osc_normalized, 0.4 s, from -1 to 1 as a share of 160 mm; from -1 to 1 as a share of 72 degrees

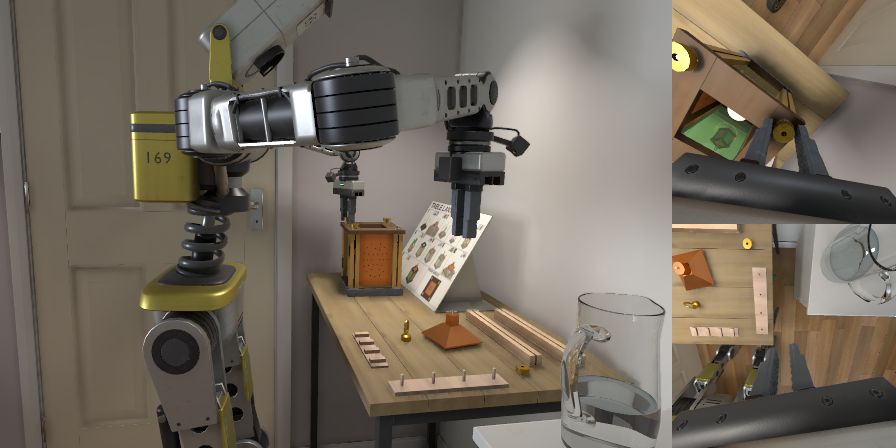R 449 -224 1087, 0 0 -100, 38 -92 0, 16. L 314 558 1000, 0 0 -100, -52 85 0, 30. Base. Camera 218 -959 1199, 4 99 -14, 100 -4 2

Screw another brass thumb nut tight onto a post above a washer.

[0.000, 0.000, 0.000, 0.000, 0.000, 0.000, 0.71, 0.000, 0.000, 0.000, 0.000, 0.000, 0.160, 0.44, 0.000, 0.000, 0.000]
